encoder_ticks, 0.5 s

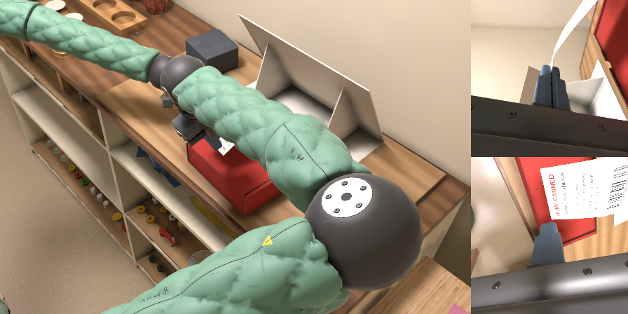R joints 114 14 -107 111 -91 70 -2, 661 159 168, 30 5 -95, 94 15 31, 0. L joints 93 70 -107 114 31 25 129, 759 241 176, 43 -90 3, 20 6 -98, 0. Torso joints 614. Base. Camera 306 -531 939, 35 59 -72, 87 -50 1
3348,2204,832,3315,1018,2849,2028,0,3101,2842,828,3343,2404,2335,3512,0,614,0,0,2048

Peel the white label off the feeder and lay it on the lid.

3349,2204,833,3315,1019,2850,2028,0,3100,2840,828,3341,2405,2336,3512,0,614,0,0,2048
